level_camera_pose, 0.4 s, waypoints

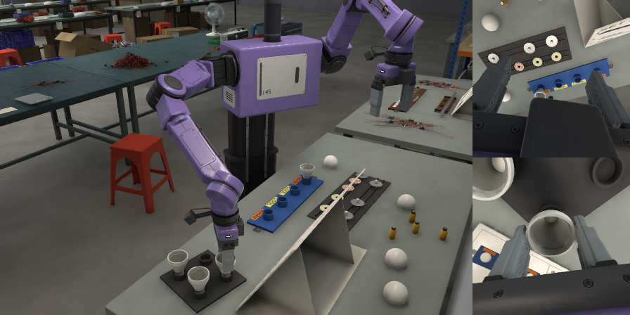R -33 696 833, -1 100 -1, -20 0 98, 54. L 415 354 1036, 0 100 0, -91 0 -41, 94. Base. Camera 770, 0 43 90, 100 1 0
R492674458499600499480500598054 L604588509500600500409500459094 B500500500

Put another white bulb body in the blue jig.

R493665460500600499480501598049
